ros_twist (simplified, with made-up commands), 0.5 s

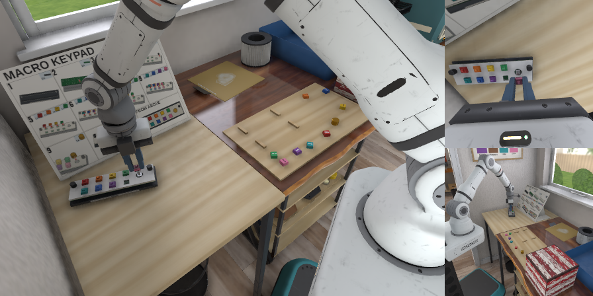R 635 72 71, 1 0 -100, -68 -73 0, 15. Base. Camera 202 366 577, 37 -61 -70, -87 -49 -4

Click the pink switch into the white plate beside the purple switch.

twist: {linear: {x: 0.034, y: 0.052, z: -0.029}, angular: {x: 0.01, y: 0.00, z: -0.06}}
gripper: {position: 0.000}
cmd_vel: {linear: {x: 0.000, y: 0.000}, angular: {z: 0.000}}
